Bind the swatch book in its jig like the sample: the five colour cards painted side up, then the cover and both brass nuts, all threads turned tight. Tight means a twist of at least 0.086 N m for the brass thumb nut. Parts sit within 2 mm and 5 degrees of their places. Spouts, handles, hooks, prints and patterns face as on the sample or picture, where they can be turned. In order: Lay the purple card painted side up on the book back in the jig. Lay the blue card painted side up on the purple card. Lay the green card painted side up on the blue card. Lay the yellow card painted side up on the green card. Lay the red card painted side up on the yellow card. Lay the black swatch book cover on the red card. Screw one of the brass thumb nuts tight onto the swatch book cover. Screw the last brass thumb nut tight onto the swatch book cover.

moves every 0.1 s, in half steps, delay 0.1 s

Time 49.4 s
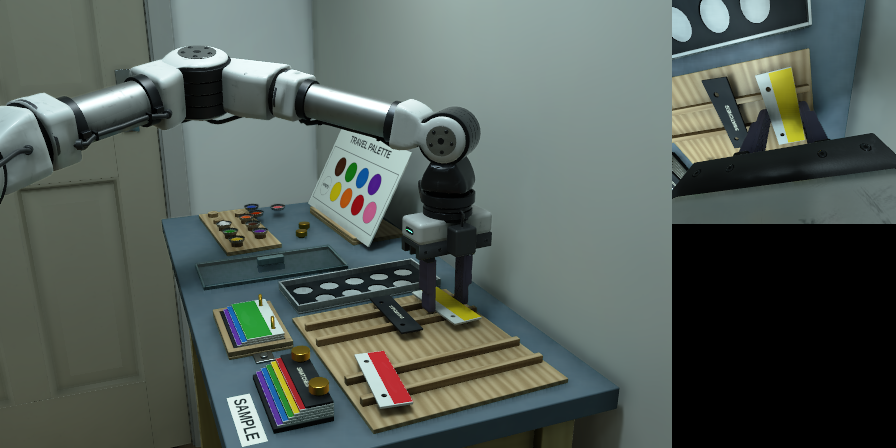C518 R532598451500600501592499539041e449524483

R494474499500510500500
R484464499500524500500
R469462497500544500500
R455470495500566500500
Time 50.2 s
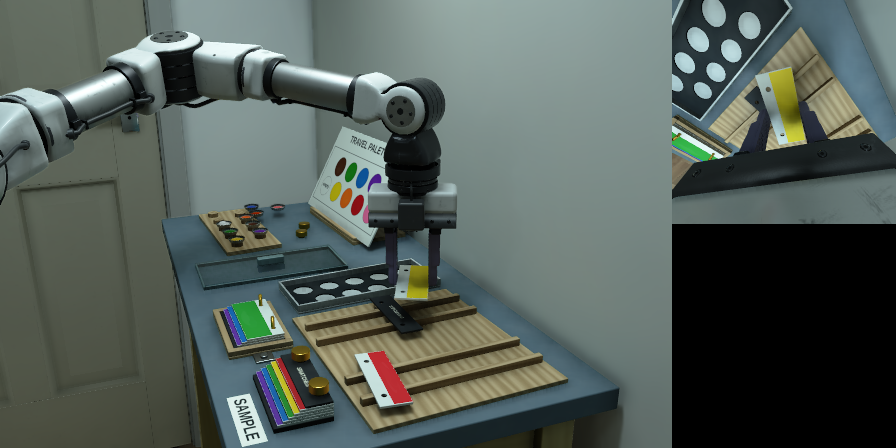C518 R517589449501600501594499466041e436519491

R432502494500600500500
R432502492500600500500
R432500492500598502500
R434500492500598502500
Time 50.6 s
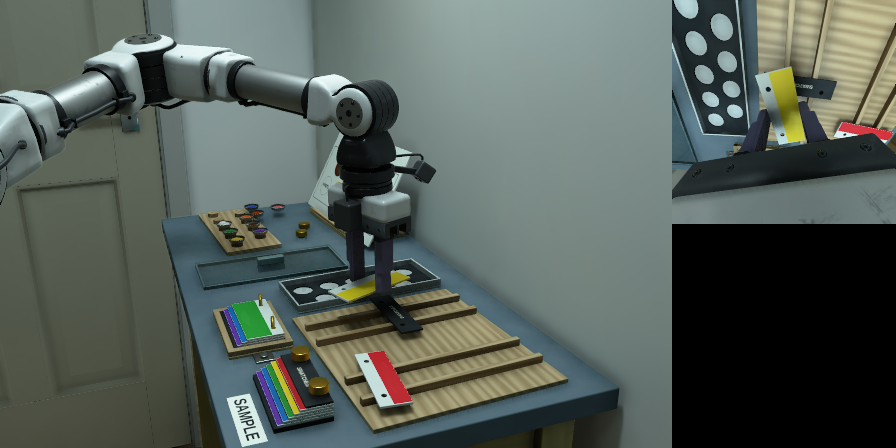C518 R503589447501600500546499411041e425520496

R434502494500600500500e449518522
R434500494500600500500e450520520
R432500494500598500500
R432500492500598502500
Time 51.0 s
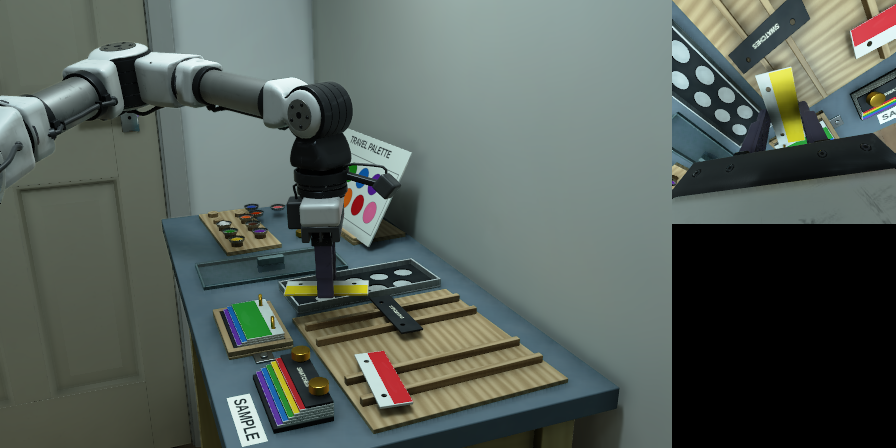C518 R491589446501600499484500401041e417523499

R434502494500598502500
R436506494500596502500
R444508495500584500500
R455508495500566500500
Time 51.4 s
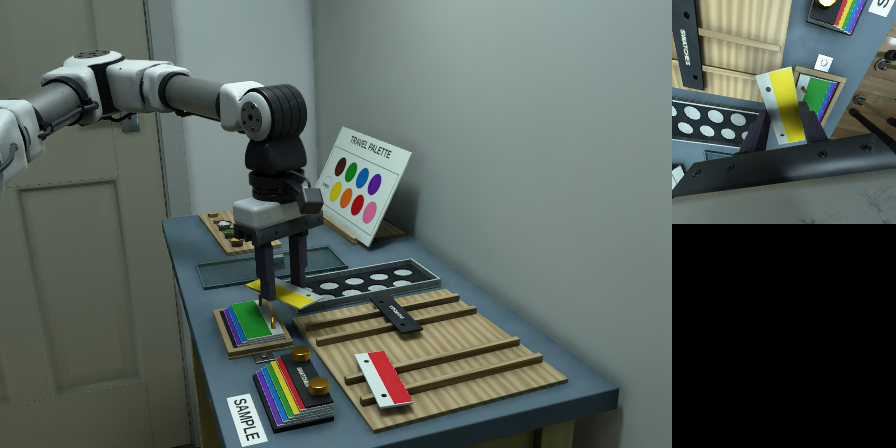C518 R475589444500600499418500443041e404526503

R471508496500544500500
R486508498500524502500
R494506501500510502500
hold
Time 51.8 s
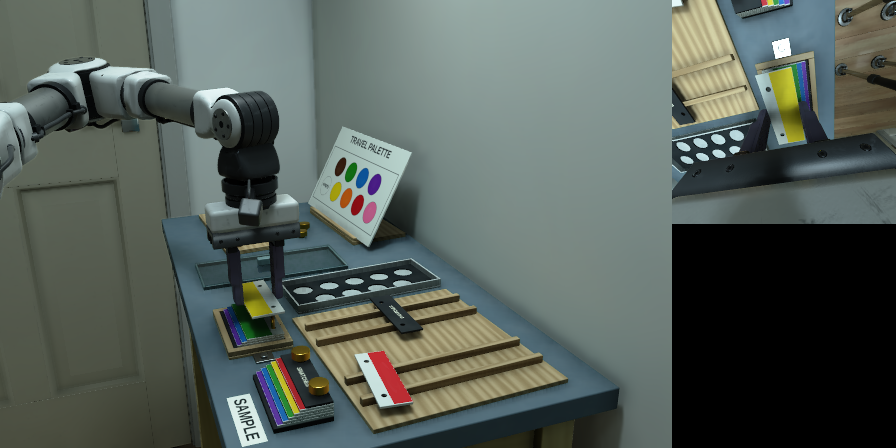C518 R469591444500600499405500469041e401527503

R500500500
hold
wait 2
R502504500
R502508500
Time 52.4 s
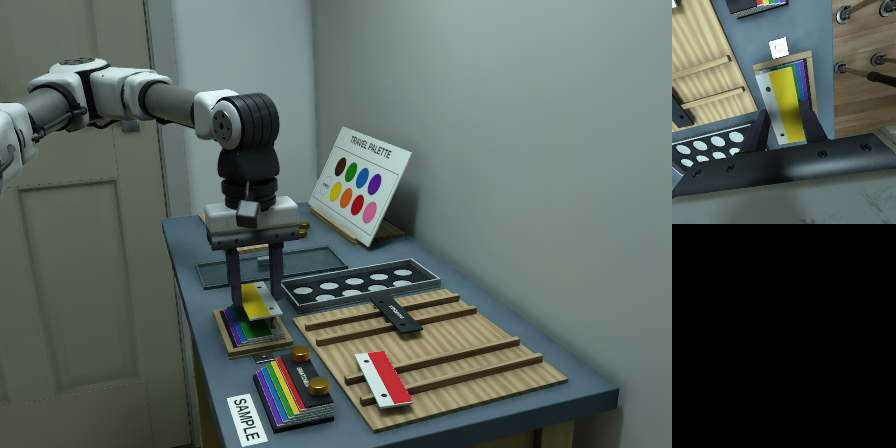C518 R469591444500600499405499469041e401527503

R500510500
R500510500
R500510500
R500510500
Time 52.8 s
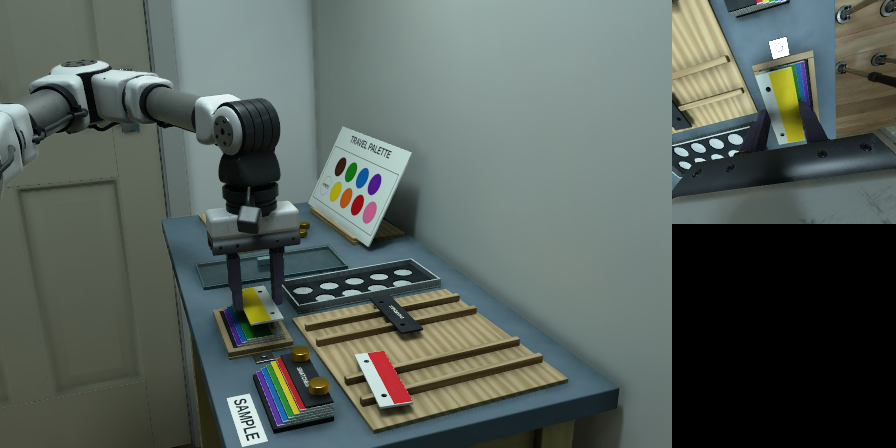C518 R470593444500600499405499469041e401529503

R500510500
R500508500
R500508500
R500510500
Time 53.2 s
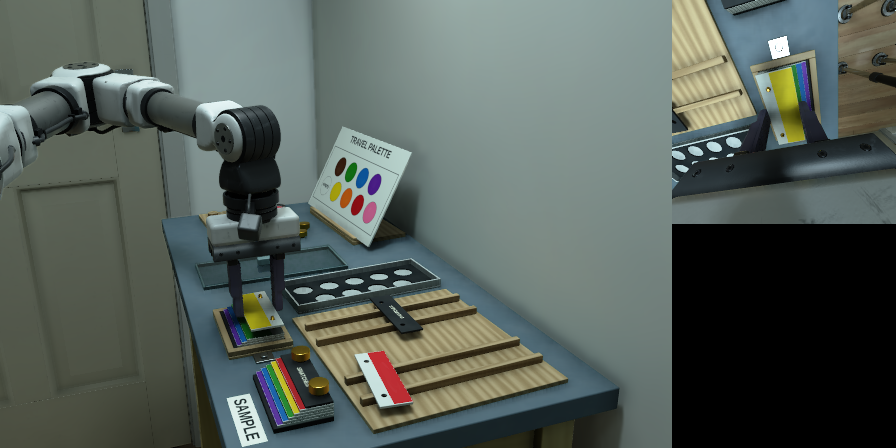C518 R470595444500600499405499469041e401530503

R500510500
R500508500
hold
hold
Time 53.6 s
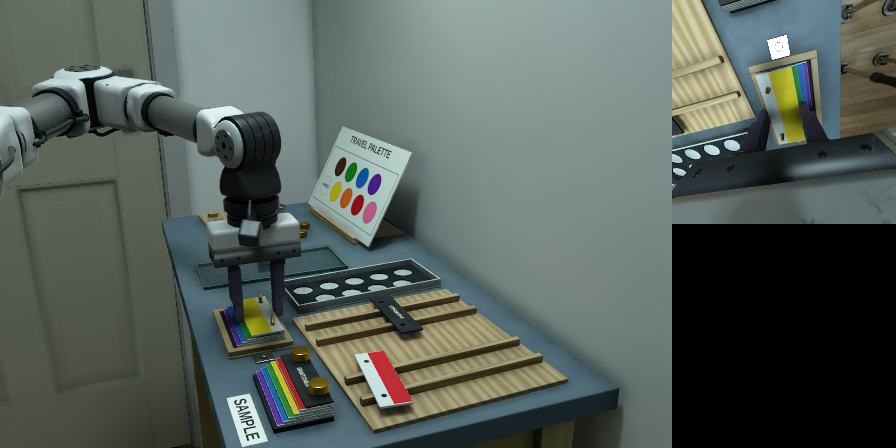C518 R469597444500600499405499469041e402530503

hold
R500500500500500500510
R500500500500500500506
hold
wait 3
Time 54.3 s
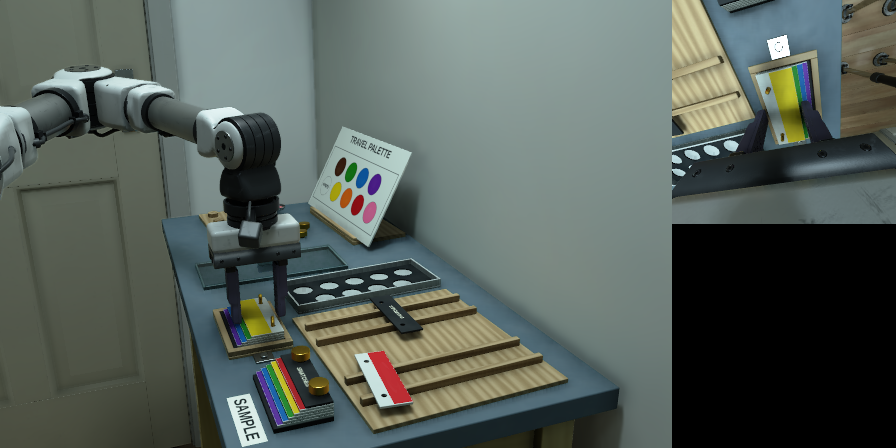C518 R469597444500600499405500469051e402530503

hold
hold
R500496500
R500488498
R503476495
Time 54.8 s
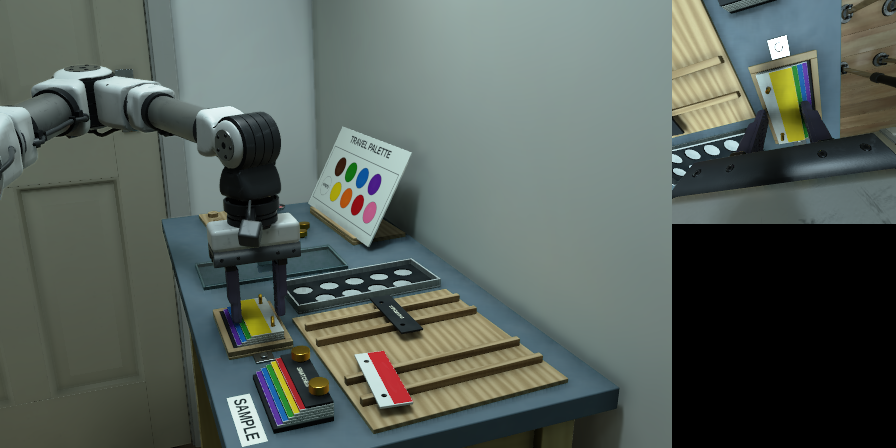C518 R469596444500600499405499469047e402530503

R512466488
R526466474500502500500
R544472455500504500500
R559482438500506500500
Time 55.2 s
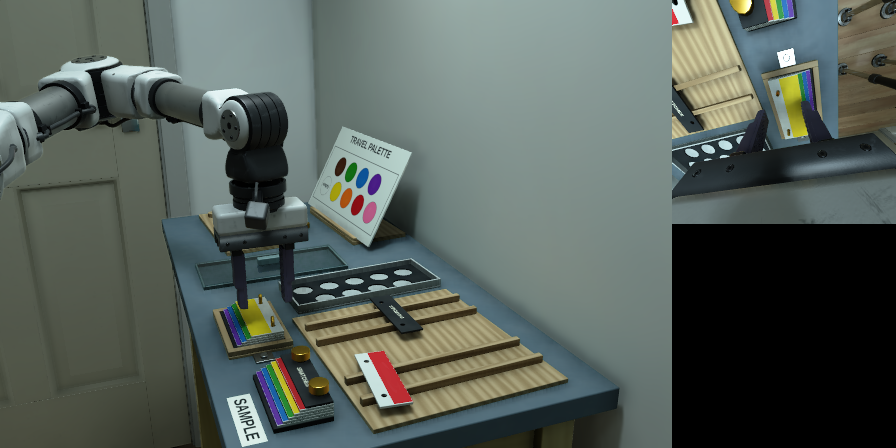C518 R475589438500600499404500470047e410526502

R570492428502506500500
R575498423502506500500e615502458
R577500421500508500500
R577504421500508500500
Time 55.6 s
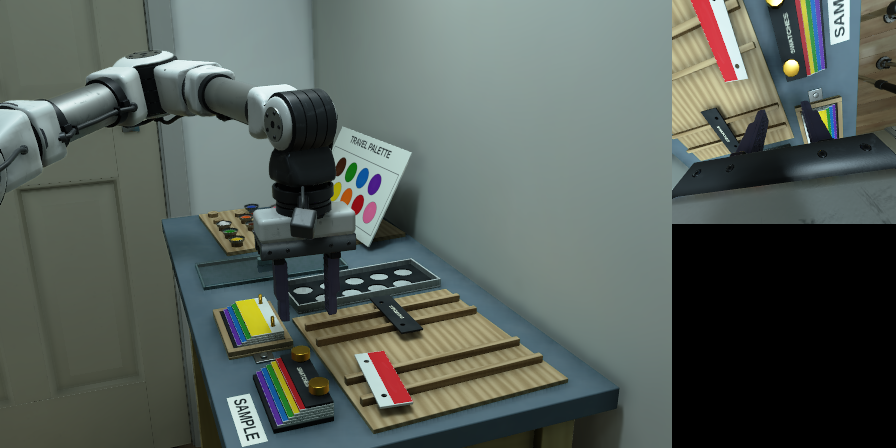C518 R491588422499600500403499475047e435526493

R575508423500506498500
R564512431500506498500
R550516448
R535516466500502498500
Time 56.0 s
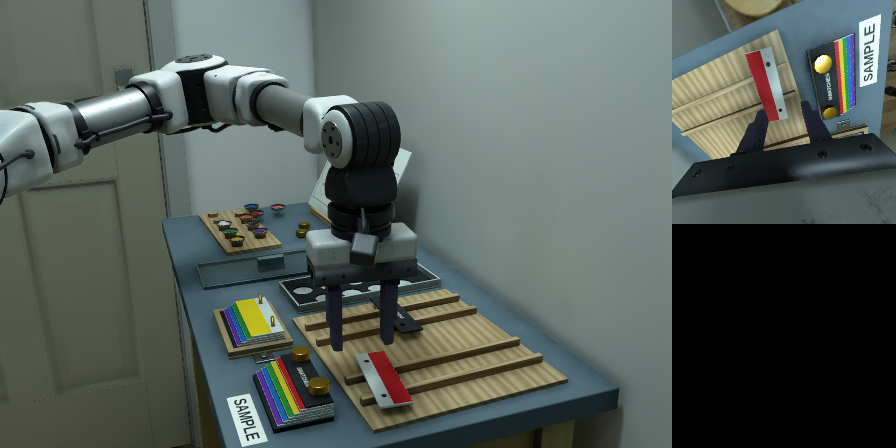C518 R504591408499600500402499479047e452527481

R518516483
R505510493
R502504498
hold
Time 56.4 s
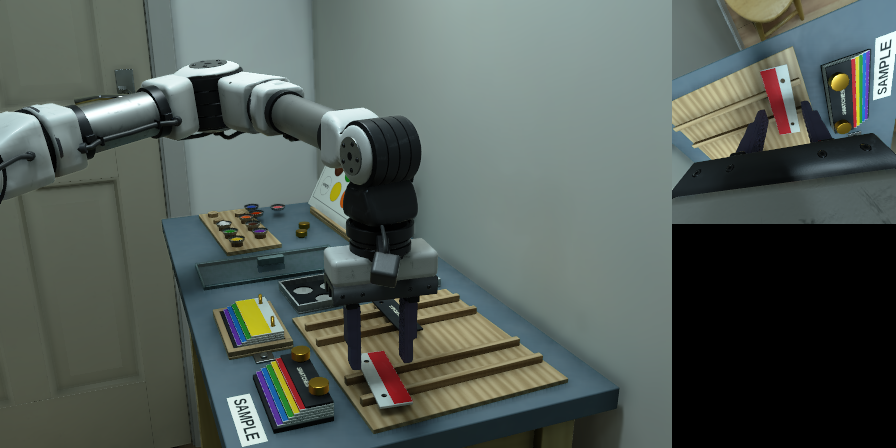C518 R507593406500600500402500480047e454528479

hold
hold
R500512500
R502522500
R502522500
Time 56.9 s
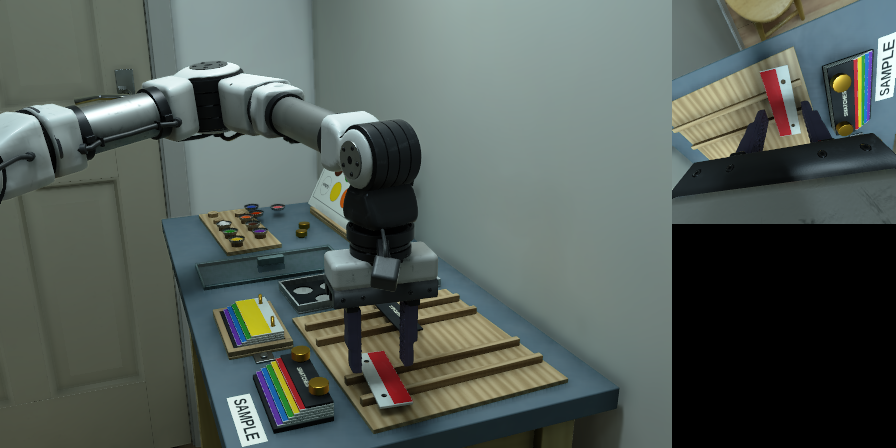C518 R507595405500600500402500480047e455529479

R502514500
R500508500
R500508500
hold
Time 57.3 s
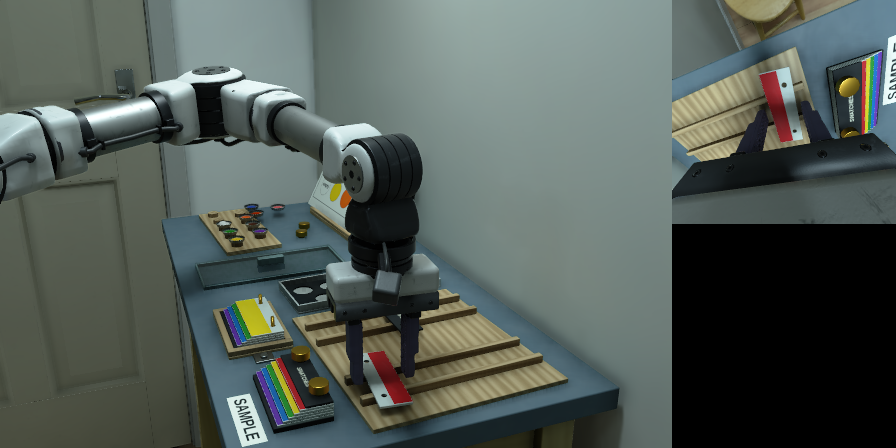C518 R507598405500600500402500480047e455530478

hold
hold
R500500500500500500482
hold
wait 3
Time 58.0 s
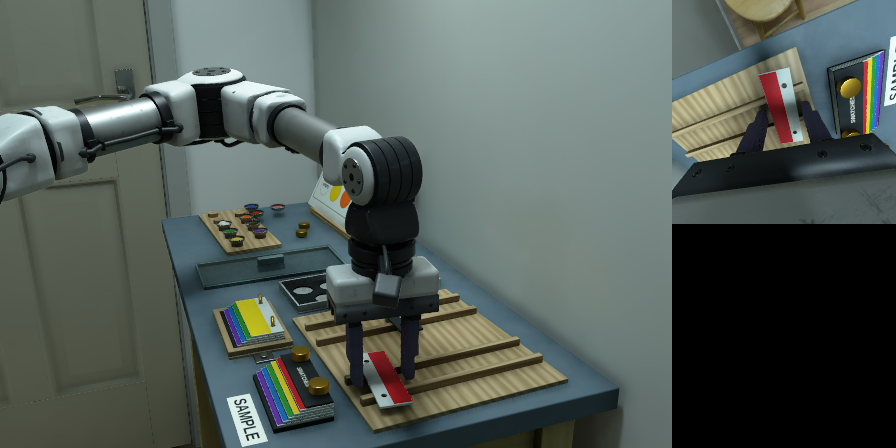C518 R507598405500600500402500480037e455530478

hold
R500496500
R500486502500500500492
R497474505500492500500
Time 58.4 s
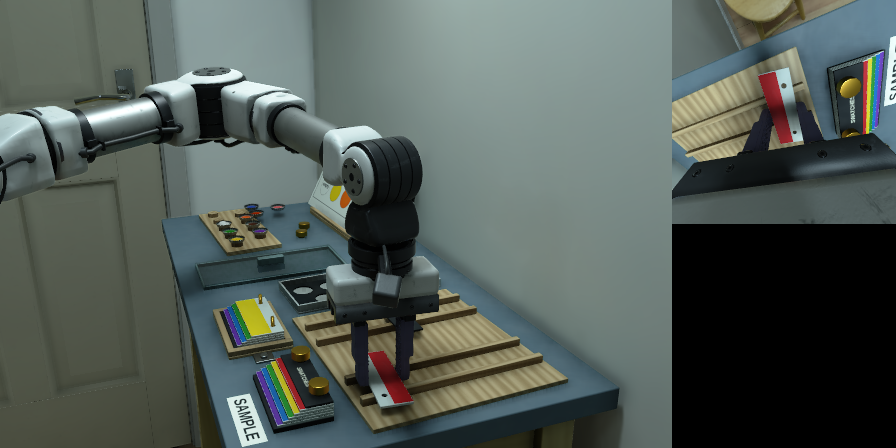C518 R507597405500600500402500480035e455530479

R489464510500476500500
R480462517500456502500
R474468528500432502500
R467480536500416500500
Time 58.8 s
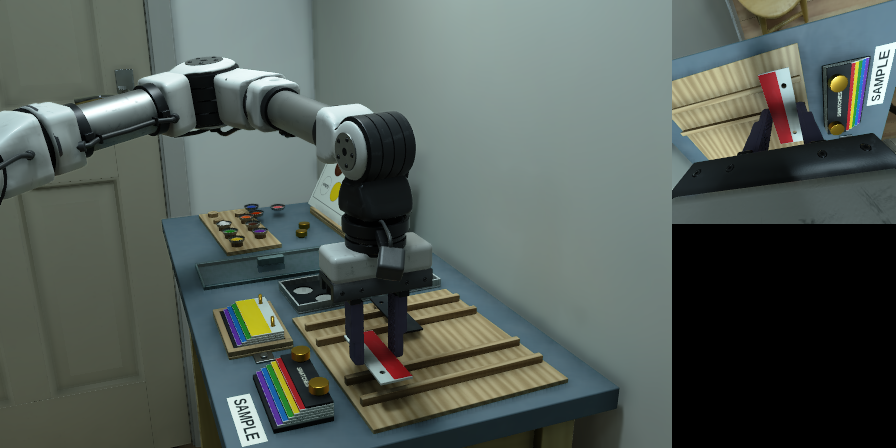C518 R504590408499600500410500457035e450525482

R462492540500406500500e455486533
R460500541500402502500
R462502540500400502500
R462500540500400502500
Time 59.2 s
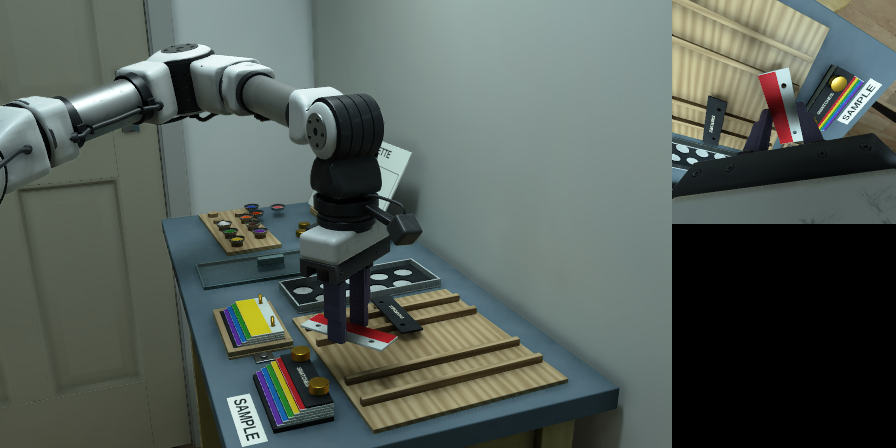C518 R497588416499600500450500413035e443522487

R460500543500400500500
R460500543502400500500
R460500541502400502500
R462500540500400502500e445484521
